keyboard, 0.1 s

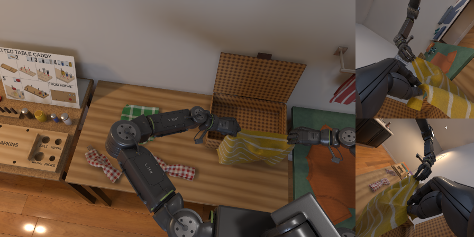R 447 1064 441, -39 89 25, -91 -41 5, 0, tips 13 32 105, 19 42 105, 4 41 105, -11 38 102, -23 39 92. L 228 1064 473, 44 89 13, -89 41 22, 0, tips 11 -31 105, 18 -42 106, 1 -42 106, -11 -38 103, -24 -40 92. Base. Camera 1420, 1 89 45, 100 -1 0

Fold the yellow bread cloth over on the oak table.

R> r9 L> r9
